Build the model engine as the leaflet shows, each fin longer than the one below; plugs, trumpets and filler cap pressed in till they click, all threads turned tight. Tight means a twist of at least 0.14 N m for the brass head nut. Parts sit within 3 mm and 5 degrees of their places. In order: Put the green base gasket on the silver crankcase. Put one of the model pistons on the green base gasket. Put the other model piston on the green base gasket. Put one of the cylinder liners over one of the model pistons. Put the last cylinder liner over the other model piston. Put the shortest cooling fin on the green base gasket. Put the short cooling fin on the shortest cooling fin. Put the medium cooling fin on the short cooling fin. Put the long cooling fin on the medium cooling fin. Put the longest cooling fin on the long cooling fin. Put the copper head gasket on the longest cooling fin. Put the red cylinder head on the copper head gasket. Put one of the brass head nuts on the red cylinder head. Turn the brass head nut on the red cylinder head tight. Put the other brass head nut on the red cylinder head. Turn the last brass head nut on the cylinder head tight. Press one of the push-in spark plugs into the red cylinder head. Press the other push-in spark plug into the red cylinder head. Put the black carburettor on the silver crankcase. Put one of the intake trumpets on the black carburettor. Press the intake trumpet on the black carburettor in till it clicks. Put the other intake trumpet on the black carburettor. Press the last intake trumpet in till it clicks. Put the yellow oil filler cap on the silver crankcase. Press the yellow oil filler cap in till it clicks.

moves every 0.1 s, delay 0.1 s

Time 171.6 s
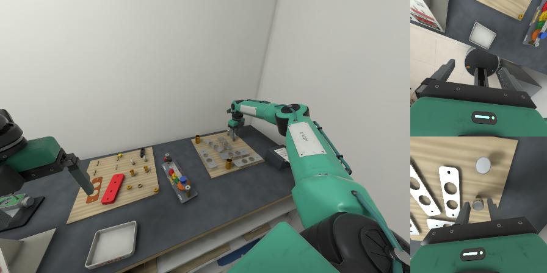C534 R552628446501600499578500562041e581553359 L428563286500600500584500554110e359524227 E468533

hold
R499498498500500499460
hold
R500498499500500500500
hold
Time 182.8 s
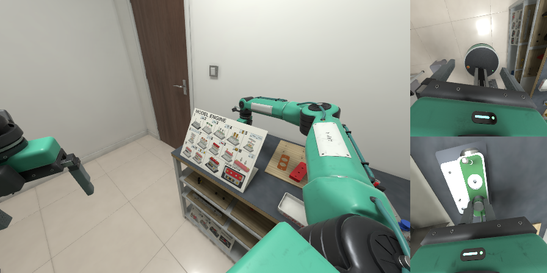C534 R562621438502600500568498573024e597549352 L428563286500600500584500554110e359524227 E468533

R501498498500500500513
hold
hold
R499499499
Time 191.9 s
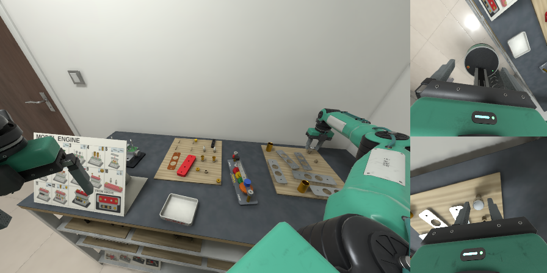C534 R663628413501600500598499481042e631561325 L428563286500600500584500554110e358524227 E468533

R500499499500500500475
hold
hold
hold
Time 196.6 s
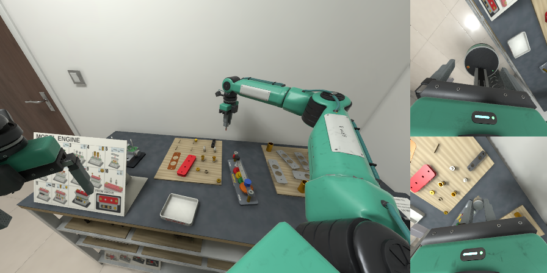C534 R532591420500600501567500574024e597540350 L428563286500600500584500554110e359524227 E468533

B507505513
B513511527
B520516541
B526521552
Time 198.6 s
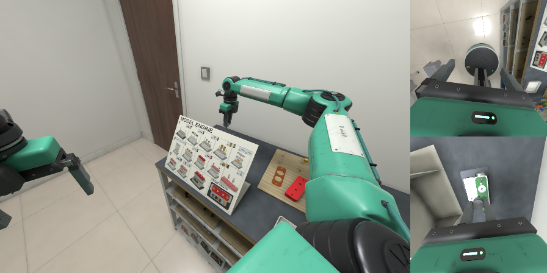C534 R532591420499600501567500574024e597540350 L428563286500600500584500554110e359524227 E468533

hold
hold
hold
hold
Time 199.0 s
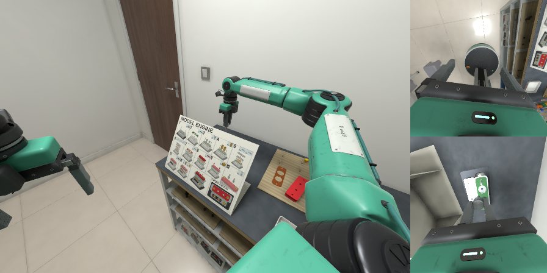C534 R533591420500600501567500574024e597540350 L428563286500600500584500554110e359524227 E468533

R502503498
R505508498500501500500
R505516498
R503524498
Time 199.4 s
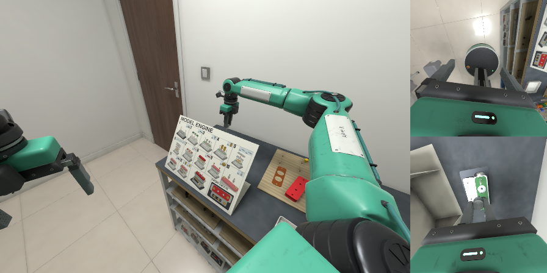C534 R534593420500600501567500574024e598541350 L428563286500600500584500554110e359524227 E468533

R501528499
R500527499
R499525498e498506502
R499523498
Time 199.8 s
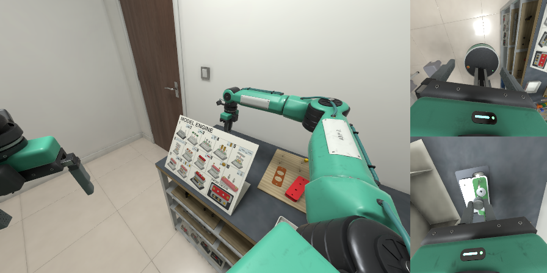C534 R534605420500600500567500574024e599545350 L428563286500600500584500554110e359524227 E468533

R499517498
R500511498
R500504499
hold
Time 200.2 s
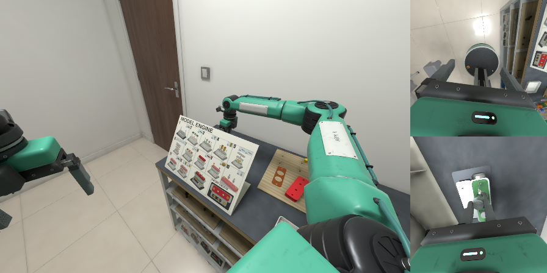C534 R534614419499600501567500574024e599548351 L428563286500600500584500554110e359524227 E468533

hold
hold
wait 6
R503500499499500498500
R506502500498500497500
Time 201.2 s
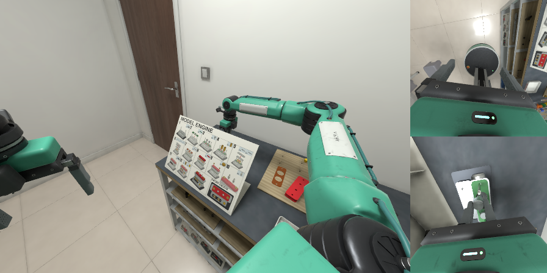C534 R534614420500600500567500574024e599548351 L428563286500600500584500554110e359524227 E468533

R505503500
R503503500499500498500
R502503499
R500502499
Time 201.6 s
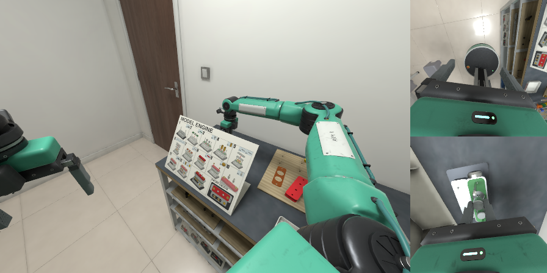C534 R536616420503600498567499574024e597548352 L428563286500600500584500554110e359524227 E468533

hold
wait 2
R500496499
R500493499
R500493498
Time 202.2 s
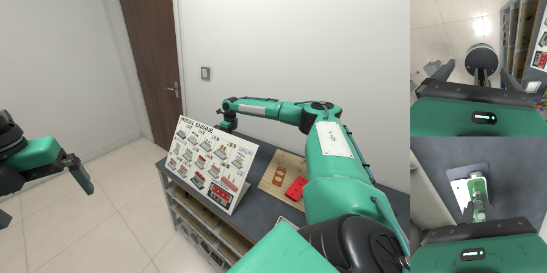C534 R537616420504600498567499574024e597548352 L428563286500600500584500554110e359524227 E468533

hold
hold
hold
hold
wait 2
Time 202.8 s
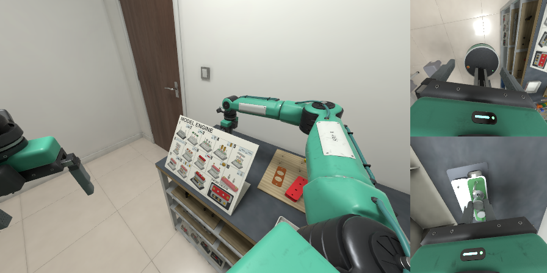C534 R537615420503600498567499574024e597548352 L428563286500600500584500554110e359524227 E468533

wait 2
R499501499
R499503499
R499503499
R500502499
R500501498
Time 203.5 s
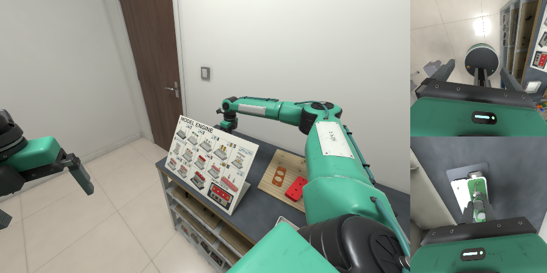C534 R536616420503600498567499574024e597549352 L428563286500600500584500554110e359524227 E468533

hold
hold
R500496499
R500493499
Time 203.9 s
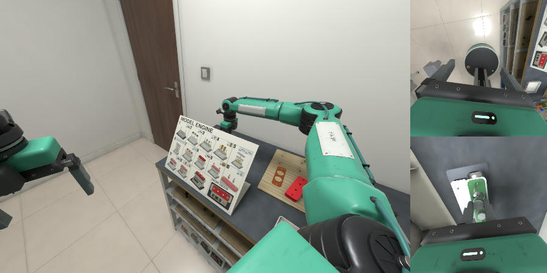C534 R536616420503600498567499574024e597549352 L428563286500600500584500554110e359524227 E468533

R500493498
R500496498
hold
hold
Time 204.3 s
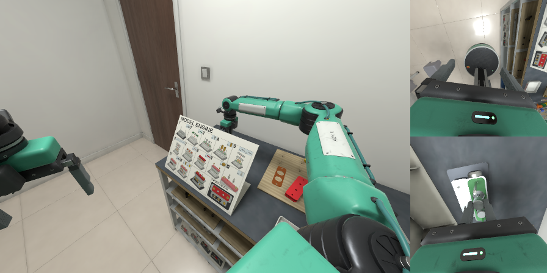C534 R536615420503600498567499574024e597548352 L428563286500600500584500554110e359524227 E468533

hold
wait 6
R500501499
R500503499
R500503498
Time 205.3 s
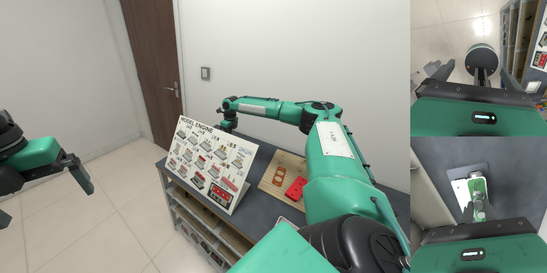C534 R536616420503600498567499574024e597548352 L428563286500600500584500554110e359524227 E468533

R500502498
hold
R500501499
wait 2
R500497499e498497500
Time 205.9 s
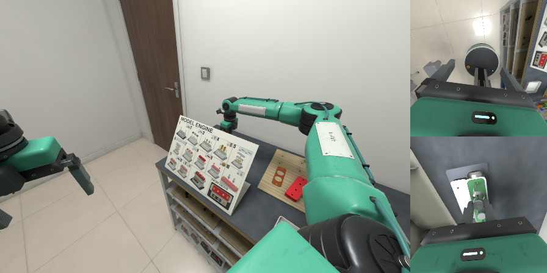C534 R536617420503600498567499574024e597549352 L428563286500600500584500554110e359524227 E468533

R500493499e498496500
R500493498e499498500
Re498499501
hold
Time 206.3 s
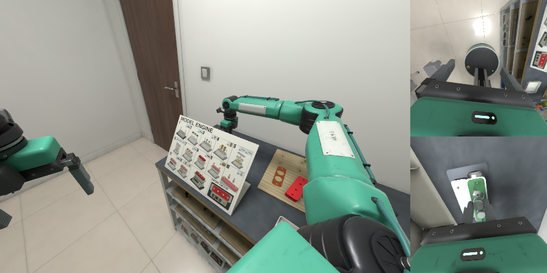C534 R537615420503600498567499574024e597548352 L428563286500600500584500554110e359524227 E468533

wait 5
R500498499
hold
hold
R500500499
R500502499
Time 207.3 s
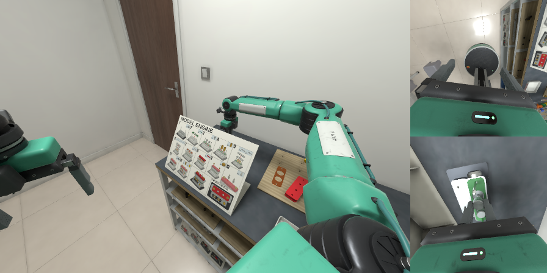C534 R537615420503600498567499574024e597548352 L428563286500600500584500554110e359524227 E468533

R500504499
R500503499
R500501499
hold
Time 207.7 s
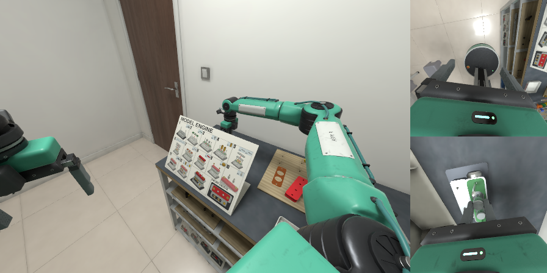C534 R537617420503600498567499574024e597548352 L428563286500600500584500554110e359524227 E468533

hold
R500504499
R500507499
R500510499
R500512499
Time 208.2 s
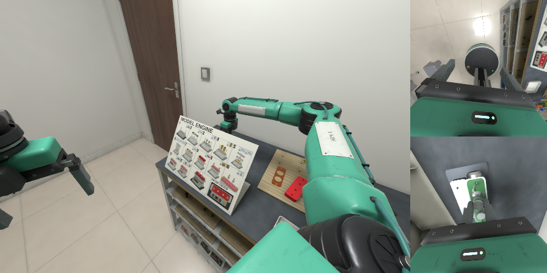C534 R537617421504600498567499574024e597549353 L428563286500600500584500554110e359524228 E468533

R501513499
hold
R502512498
hold
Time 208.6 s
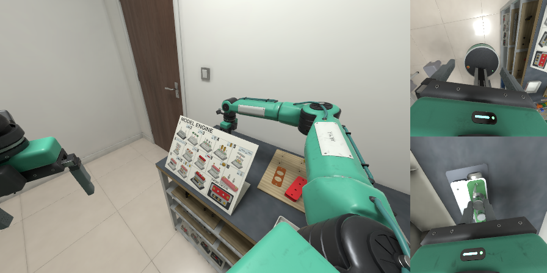C534 R536617422503600499567498574024e597549353 L428563286500600500584500554110e359524228 E468533

R502511498
R502507498
R502503498
R502499497
R502496497
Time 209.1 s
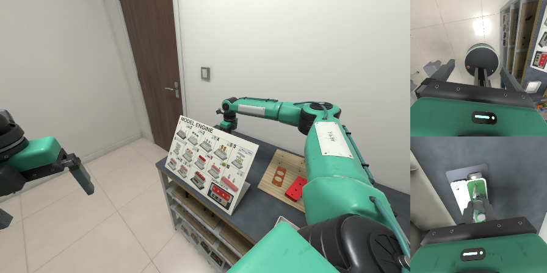C534 R536617421503600498567499574024e597549353 L428563286500600500584500554110e359524227 E468533

R502496498
hold
hold
hold
hold
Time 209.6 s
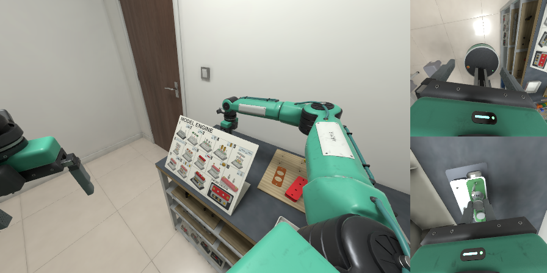C534 R537616420503600498567499574024e597549352 L428563286500600500584500554110e359524227 E468533

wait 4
R499500498501500501500
R499502497
R500503497
R499503498
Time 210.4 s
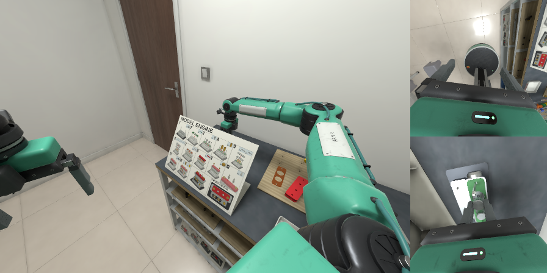C534 R537617420503600499567499574024e598549352 L428563286500600500584500554110e359524227 E468533

hold
hold
hold
R500499498
R500496498
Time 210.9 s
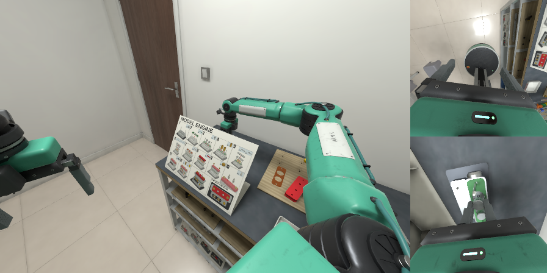C534 R537617420503600499567499574024e598549352 L428563286500600500584500554110e359524227 E468533

R500495499
hold
hold
hold
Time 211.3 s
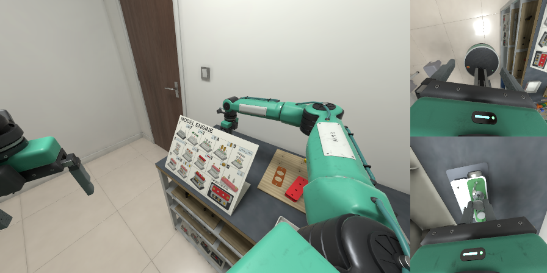C534 R537616420503600499567499574024e598549352 L428563286500600500584500554110e359524227 E468533

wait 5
R499501498
R499503498
R500503498e497498501
R500503498
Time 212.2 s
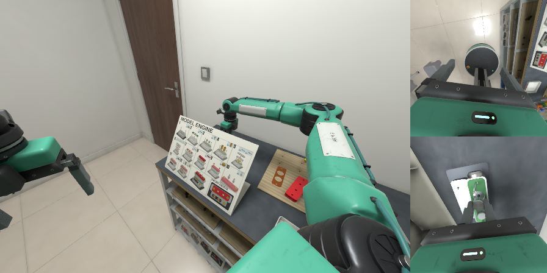C534 R536617420503600499567499574024e598549352 L428563286500600500584500554110e359524227 E468533

hold
hold
R500499499
R500495499
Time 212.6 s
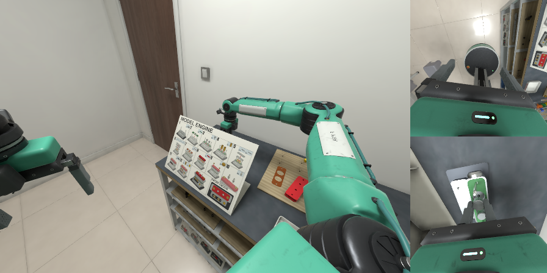C534 R536617420503600499567499574024e598548352 L428563286500600500584500554110e359524227 E468533

R500495498
R500496498
hold
hold
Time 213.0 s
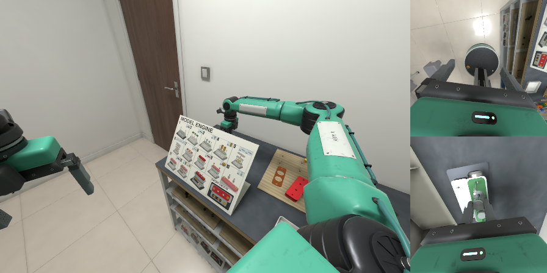C534 R537616420503600499567499574024e598548351 L428563286500600500584500554110e359524227 E468533

hold
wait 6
R500501499
R500503499
R499504499
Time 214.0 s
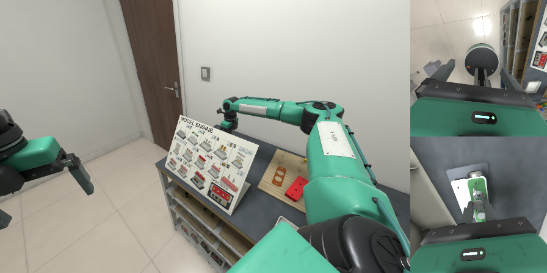C534 R537616420503600499567499574024e598548351 L428563286500600500584500554110e359524227 E468533

R499503499
hold
hold
R500499499
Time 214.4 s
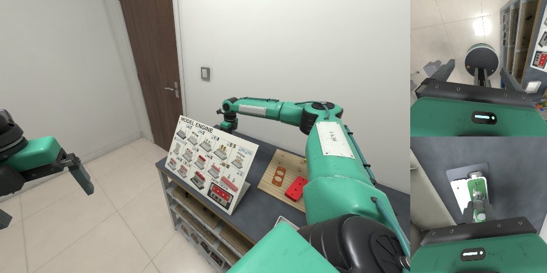C534 R536617420503600499567499574024e598548352 L428563286500600500584500554110e359524227 E468533

R500496498
R500495498
hold
hold
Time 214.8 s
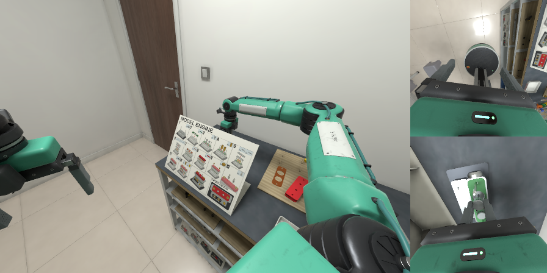C534 R537616420503600499567499574024e598548351 L428563286500600500584500554110e359524227 E468533

hold
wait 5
R500500498
R501502498
R501504498
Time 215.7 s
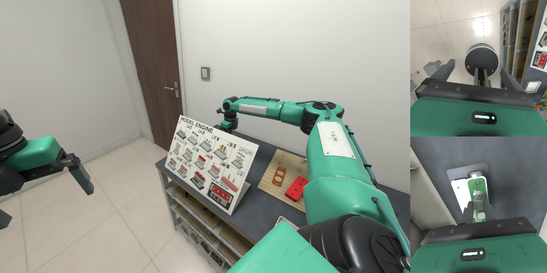C534 R537616420503600499567499574024e598548351 L428563286500600500584500554110e359524227 E468533

R500503498
R500503499
hold
hold
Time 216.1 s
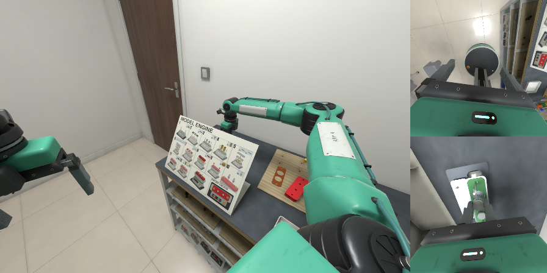C534 R537617420503600499567499574024e598549352 L428563286500600500584500554110e359524227 E468533

R500499498
R500495498
hold
R500496499
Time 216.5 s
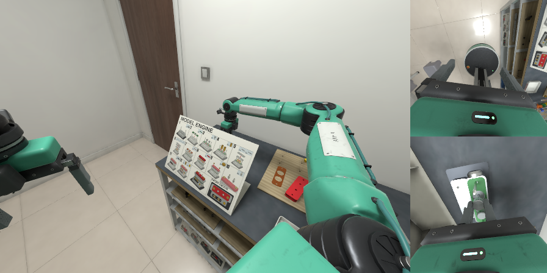C534 R537616420503600499567499574024e598548351 L428563286500600500584500554110e359524227 E468533

hold
hold
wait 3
R499498498
hold
